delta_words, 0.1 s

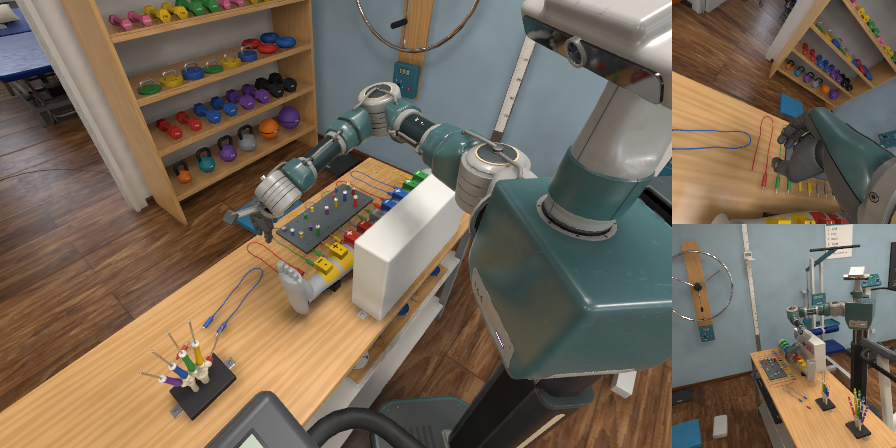R -187 616 620, 1 100 1, -57 0 82, 21, tips 15 29 124, 21 65 125, 4 65 125, -13 65 121, -28 68 109. Base. Camera 1577, 0 68 73, 100 1 0

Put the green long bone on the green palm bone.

R right 27 down 18 away 43 cw 7 open 1t500500500i500500500m500500500r500500500l500500500 B500500500
